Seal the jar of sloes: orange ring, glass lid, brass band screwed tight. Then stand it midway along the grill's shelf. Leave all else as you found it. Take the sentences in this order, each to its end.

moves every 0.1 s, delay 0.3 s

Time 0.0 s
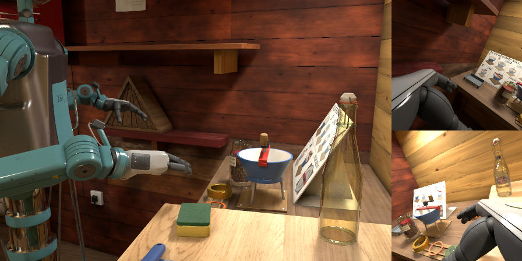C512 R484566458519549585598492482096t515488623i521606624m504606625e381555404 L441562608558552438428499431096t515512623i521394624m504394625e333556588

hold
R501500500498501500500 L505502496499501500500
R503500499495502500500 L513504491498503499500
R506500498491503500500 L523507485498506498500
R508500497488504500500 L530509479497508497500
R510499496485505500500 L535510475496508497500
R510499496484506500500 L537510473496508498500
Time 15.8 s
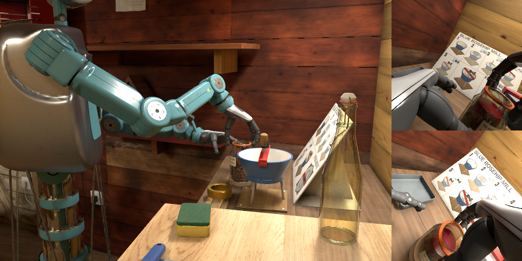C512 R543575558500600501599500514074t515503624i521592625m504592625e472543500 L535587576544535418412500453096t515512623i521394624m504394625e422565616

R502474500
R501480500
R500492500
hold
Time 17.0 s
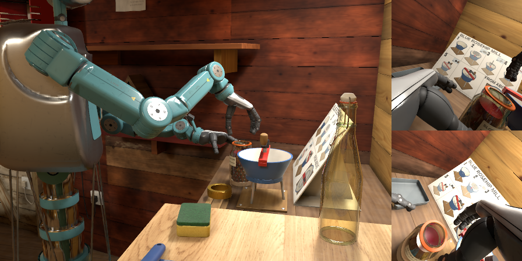C512 R542563549505600500597496524060t515509625i521583625m504584626e474543491 L535587576544535418412500453096t515512623i521394624m504394625e422565616

R470508450496482496500t500503500
R469512451495482496500t500505499i500497499m500497499
R470516452495482496500t500501500i500499500m500499500
R471519452495482496500t500501500
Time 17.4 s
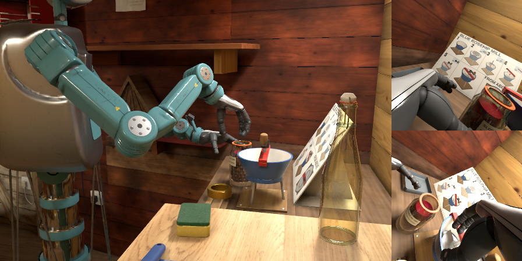C512 R533562528514599498588488547043t515517625i521575625m504574626e466548464 L535587576544535418412500453096t515512623i521394624m504394625e422565616

R473522453494482497500m500501500
R475525454494482497500
R478528455494482497500
R481529456494483498500
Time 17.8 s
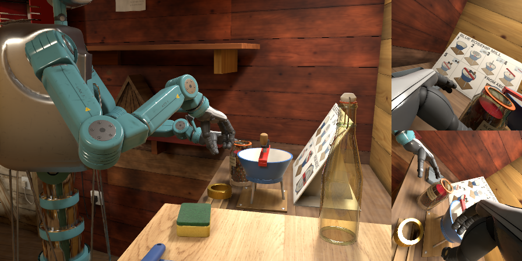C512 R521568508522597496572487569038t515520624i521573625m504573625e450545439 L535587576544535418412500453096t515512623i521394624m504394625e422565616

R485529459495484499500
R490523467496488499500
R494517477497492499500
R496509489498496500500
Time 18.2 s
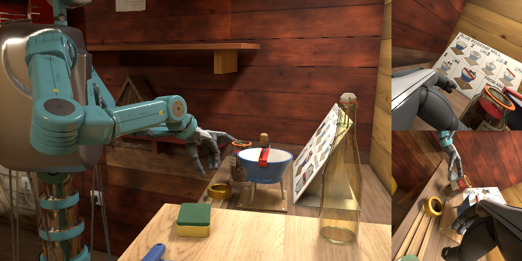C512 R511579489528596493551491586038t515520624i521573625m504573625e436530421 L535587576544535418412500453096t515512623i521394624m504394625e422565616

R499503496
hold
hold
hold
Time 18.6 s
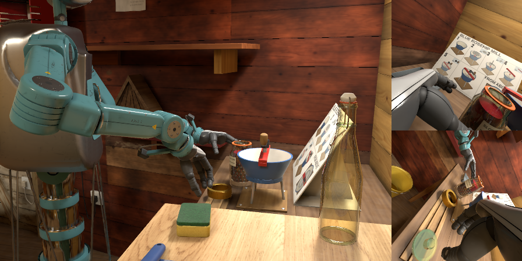C512 R508587479530595493539494592038t515520624i521573625m504573625e433521416 L535587576544535418412500453096t515512623i521394624m504394625e422565616

R500509501500499500500
R501518501
R501526501
R502528501
